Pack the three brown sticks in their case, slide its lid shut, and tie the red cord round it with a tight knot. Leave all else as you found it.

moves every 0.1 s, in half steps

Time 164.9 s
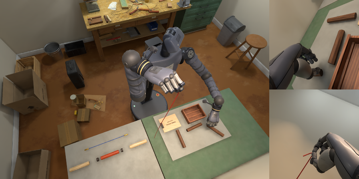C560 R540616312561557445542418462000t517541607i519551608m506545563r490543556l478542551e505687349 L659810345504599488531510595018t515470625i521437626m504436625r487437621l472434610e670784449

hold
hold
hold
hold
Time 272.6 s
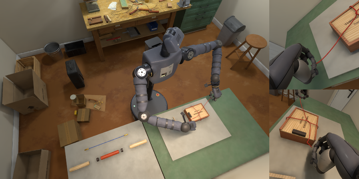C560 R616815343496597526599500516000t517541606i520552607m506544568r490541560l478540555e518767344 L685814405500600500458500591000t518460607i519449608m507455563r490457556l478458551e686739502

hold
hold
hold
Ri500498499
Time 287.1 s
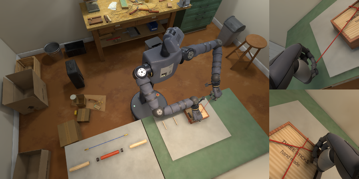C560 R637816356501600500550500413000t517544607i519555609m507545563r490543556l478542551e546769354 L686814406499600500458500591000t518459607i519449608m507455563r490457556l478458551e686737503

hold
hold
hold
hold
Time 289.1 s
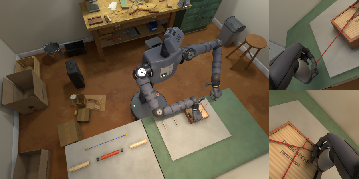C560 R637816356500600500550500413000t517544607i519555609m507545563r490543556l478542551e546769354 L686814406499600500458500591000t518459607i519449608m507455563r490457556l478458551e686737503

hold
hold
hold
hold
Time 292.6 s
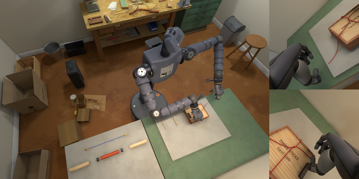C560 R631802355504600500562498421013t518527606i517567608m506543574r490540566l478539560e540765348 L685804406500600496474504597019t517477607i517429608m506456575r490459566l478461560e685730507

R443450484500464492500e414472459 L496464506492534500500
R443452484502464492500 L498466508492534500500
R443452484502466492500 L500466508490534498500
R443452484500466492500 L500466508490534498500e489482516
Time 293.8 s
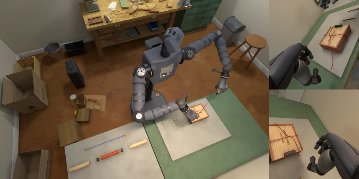C560 R613787350512599503587491451013t518527606i517567608m506543574r490540566l478539560e509756339 L684788409496598483525517595019t517477607i517429608m506456575r490459566l478461560e681721513

hold
hold
hold
L498500500
hold
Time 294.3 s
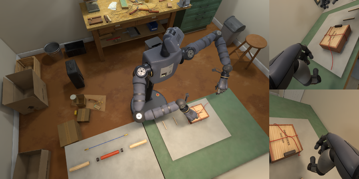C560 R613787350512599503587491451013t518527606i517567608m506543574r490540566l478539560e509756339 L684789409496598483525517595019t517477607i517429608m506456575r490459566l478461560e681721513

hold
hold
hold
hold
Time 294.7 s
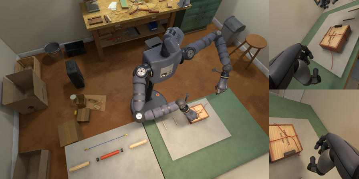C560 R613787350512599503587491451013t518527606i517567608m506543574r490540566l478539560e509756339 L684789409496598483525517595019t517477607i517429608m506456575r490459566l478461560e681721513

hold
hold
hold
hold
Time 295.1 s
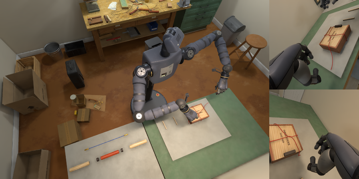C560 R613787350512599503587491451013t518527606i517567608m506543574r490540566l478539560e509756339 L684789409496598483525517595019t517477607i517429608m506456575r490459566l478461560e681721513

done
